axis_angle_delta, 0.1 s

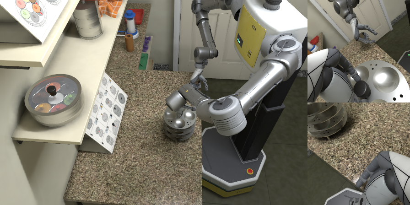R 246 -126 910, -42 55 -72, 88 5 -47, 13, tips 15 30 134, 16 72 136, 7 47 80, -11 44 71. L 464 86 1031, 1 2 -100, 38 92 2, 24, tips 14 -23 134, 16 -79 136, 7 -47 79, -10 -43 71. Base. Camera 745 900 2141, -11 -63 -77, -97 22 -4

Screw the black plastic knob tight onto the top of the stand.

right position: 0.1 -0.1 0.0; gripper: 1.3; thumb: 0.0 0.0 0.0; index: 0.0 0.0 0.0; middle: 0.0 0.0 0.0; ring: 0.0 0.0 0.0
left position: 0.0 -0.2 0.1; rotation: -0.07 0.00 1.00 14.5; gripper: 2.4; thumb: 0.0 0.1 0.0; index: 0.0 0.0 0.0; middle: 0.0 0.0 0.0; ring: 0.0 0.0 0.0
base: 0.0 0.0 0.0
